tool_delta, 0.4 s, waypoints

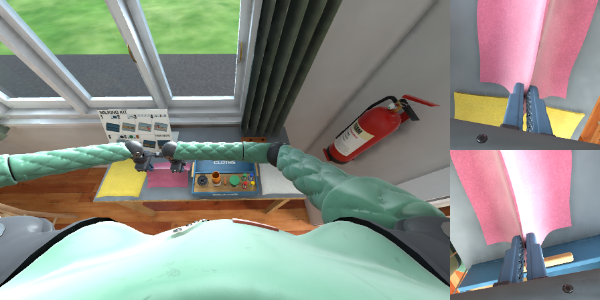R -252 814 380, 0 100 0, 3 0 100, 6. L -434 813 383, 0 100 0, -2 0 -100, 6. Base. Head 0 57. Camera 901, 0 84 54, 100 0 0

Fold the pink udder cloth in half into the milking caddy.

R500501456500500500501 L500500456501500500501 B500500500 E500500
